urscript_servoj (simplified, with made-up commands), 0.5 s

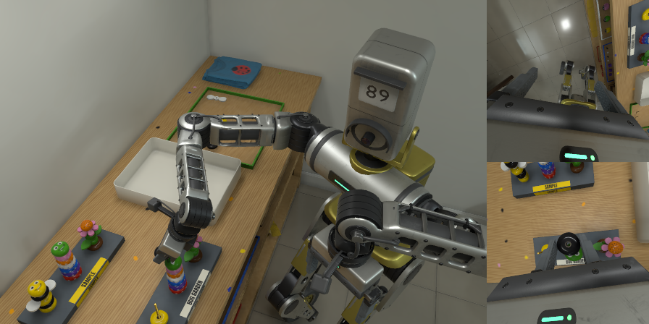R joints 96 35 -92 98 -113 103 111, 516 -213 197, 30 -39 -87, -78 -62 1, 43. L joints 152 40 -120 101 136 -98 51, 358 186 400, 0 0 -100, 0 -100 0, 110. Torso joints 355. Base. Camera 720 382 1069, -44 -58 -69, -80 61 1
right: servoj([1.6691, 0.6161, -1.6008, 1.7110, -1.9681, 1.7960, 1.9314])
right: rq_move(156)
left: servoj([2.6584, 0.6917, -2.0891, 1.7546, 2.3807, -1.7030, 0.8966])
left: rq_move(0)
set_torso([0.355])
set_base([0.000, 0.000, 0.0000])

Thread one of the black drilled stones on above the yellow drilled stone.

right: servoj([1.5983, 0.3614, -1.6251, 1.4745, -2.0477, 1.6527, 1.8033])
right: rq_move(174)
left: servoj([2.6587, 0.6911, -2.0887, 1.7553, 2.3815, -1.7023, 0.8978])
set_base([0.000, 0.000, -0.0002])
